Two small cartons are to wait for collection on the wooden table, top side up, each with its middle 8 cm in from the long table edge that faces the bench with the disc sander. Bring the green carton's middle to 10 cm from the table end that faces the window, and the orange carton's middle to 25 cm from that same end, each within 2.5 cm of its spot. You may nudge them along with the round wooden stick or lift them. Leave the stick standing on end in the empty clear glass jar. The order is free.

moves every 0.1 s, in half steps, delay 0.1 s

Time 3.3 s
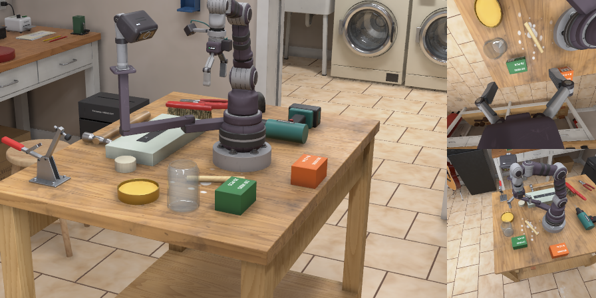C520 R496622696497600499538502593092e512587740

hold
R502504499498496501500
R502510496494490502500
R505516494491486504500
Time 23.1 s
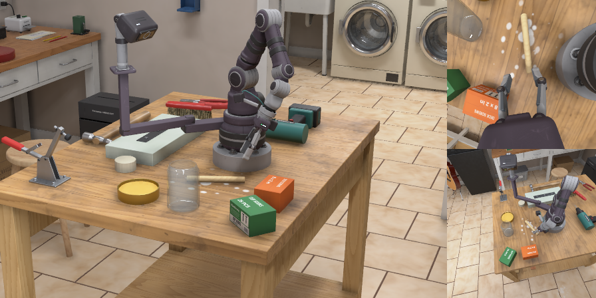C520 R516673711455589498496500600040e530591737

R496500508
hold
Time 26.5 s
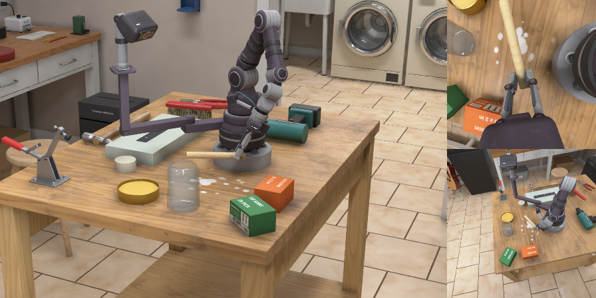C520 R512674713454589501502500600016e530591735

hold
R492486491489510502500
R480470482475522503500
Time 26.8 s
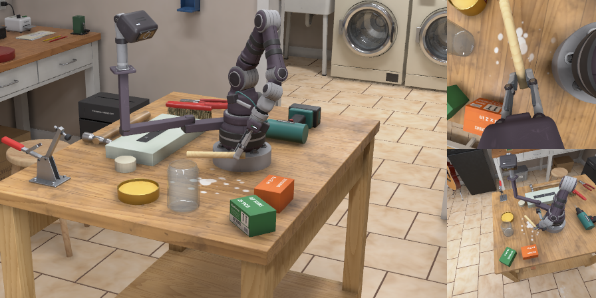C520 R512674713454589501502500600016e530591735

R470452470457536505500
R461440461445544504500
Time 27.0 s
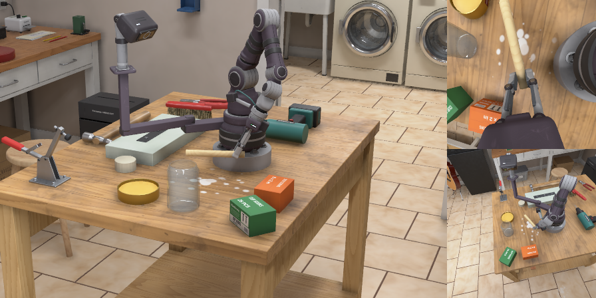C520 R510672711454589497509508599016e528590738

R455432456435550501500
R451428454430554497500
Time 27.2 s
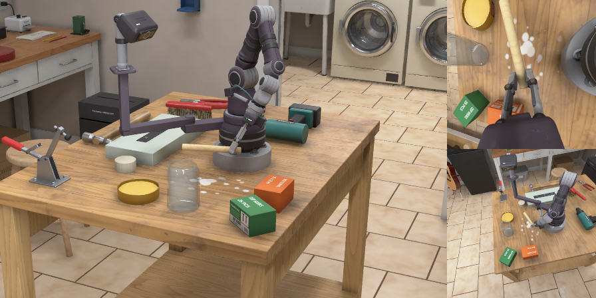C520 R508668709452587492518519597016e526589739

R449426455428554491500
R449426455427552485500
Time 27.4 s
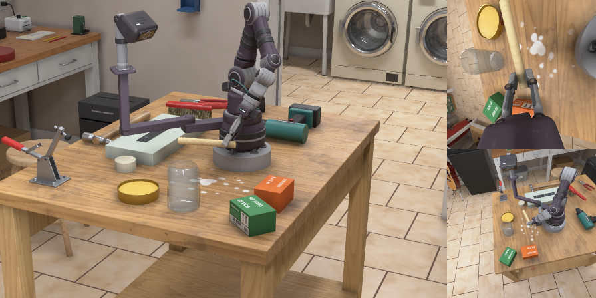C520 R503661704451585480535540585016e520587745

R451426454426550478500
R451428454426548471500
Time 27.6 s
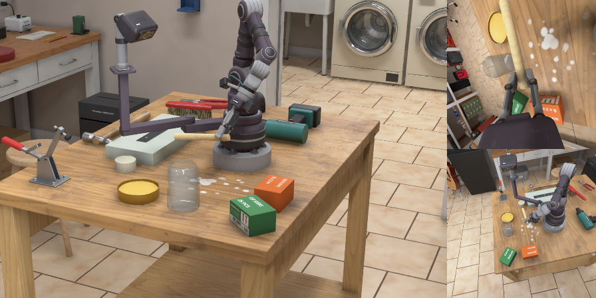C520 R499655701451582471548554570016e516586749

R452428455429544464500
R453430457432542457500
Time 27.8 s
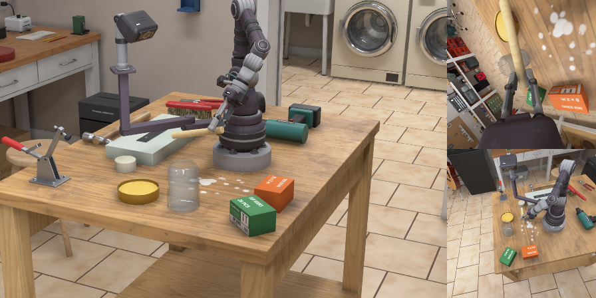C520 R497651698452580463557560556016e514586751

R455430456434540451500
R456432457438538446500
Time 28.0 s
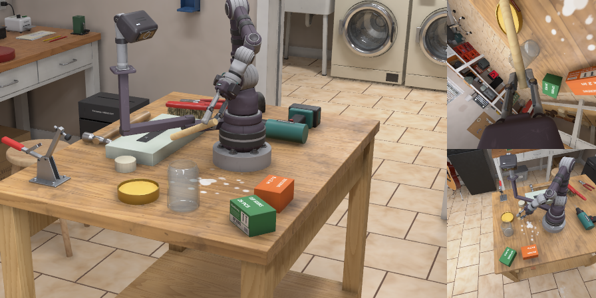C520 R493645694456577453570562536016e510586756

R456432457442534440500e460516537
R454432459444532437500
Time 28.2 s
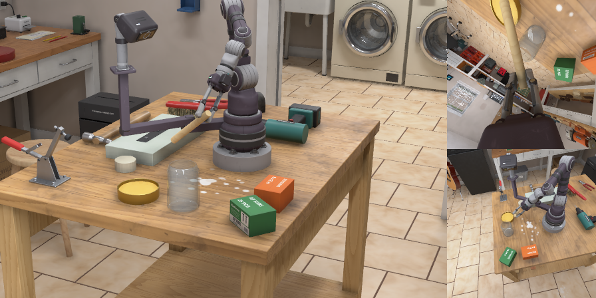C520 R489639690463573442584553513016e505588761

R457434459450530435500
R459438462455526434500
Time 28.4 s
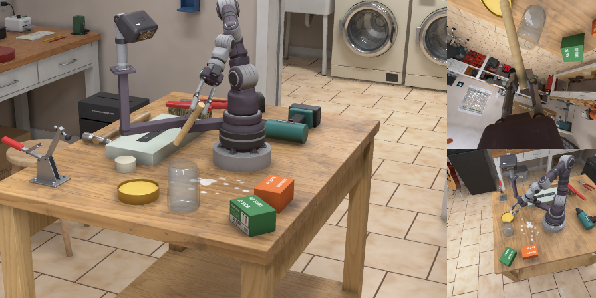C520 R485633686471570434593537499016e502589763

R466448468465520442500
R473460475471516452500
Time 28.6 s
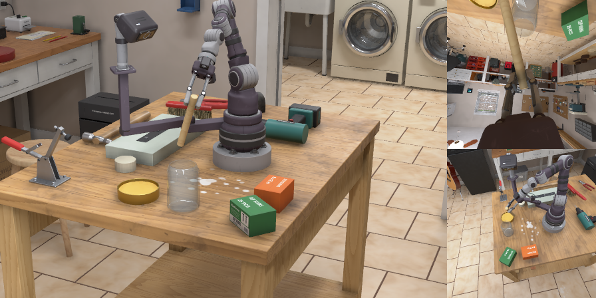C520 R482628683478566428597519488016e500590763

R483474485483510468500
hold
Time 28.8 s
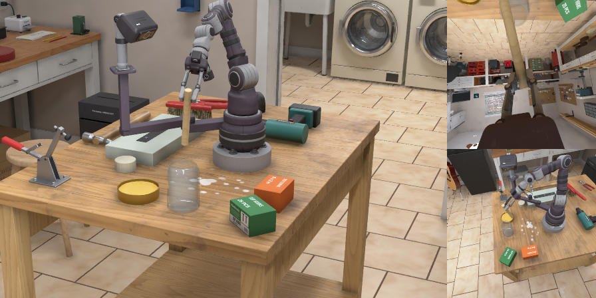C520 R480625681484563424598505483016e498590763

hold
R499498498
